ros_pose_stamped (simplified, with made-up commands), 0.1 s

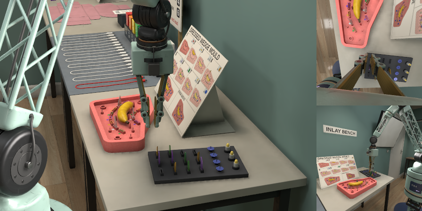R 448 -435 927, 2 0 -100, -17 -98 0, 14. Base. Camera -959 -50 1653, 87 -25 -42, -28 -96 0
pose: {position: {x: 0.4485, y: -0.4346, z: 0.9270}, orientation: {x: -0.996, y: 0.087, z: -0.010, w: 0.001}}
gripper: {position: 0.0140}
base: {forward: 0.0000, left: 0.0000, turn_left: 0.000}

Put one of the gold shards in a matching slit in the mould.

pose: {position: {x: 0.4136, y: -0.4386, z: 0.9090}, orientation: {x: -0.997, y: 0.073, z: -0.002, w: 0.000}}
base: {forward: -0.0001, left: 0.0000, turn_left: 0.000}
